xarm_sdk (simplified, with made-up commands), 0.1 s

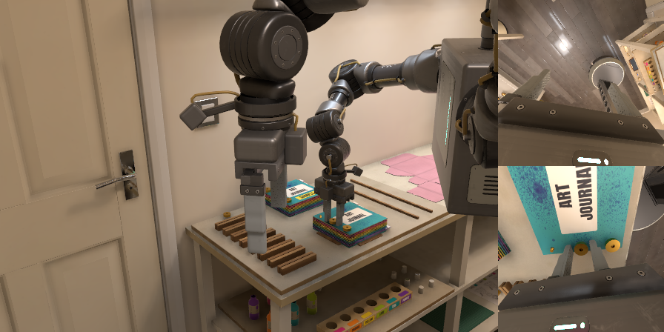R 375 -280 854, 0 0 -100, -84 55 0, 32. L 384 501 1247, 0 0 -100, 0 -100 0, 110. Base. Camera 258 1029 1521, 25 -90 -35, -97 -25 -4
right.set_servo_cartesian([374.5, -280.4, 854.4, 179.9, -0.1, -123.2])
right.set_gripper_position(250)
left.set_servo_cartesian([383.6, 501.3, 1247.1, 180.0, 0.0, 0.0])
left.set_gripper_position(850)
base.move(0.0, 0.0, 0.0)

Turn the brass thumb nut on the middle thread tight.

right.set_servo_cartesian([374.5, -280.5, 853.9, 179.9, -0.1, -93.6])
base.move(-0.3, 0.0, 0.0)
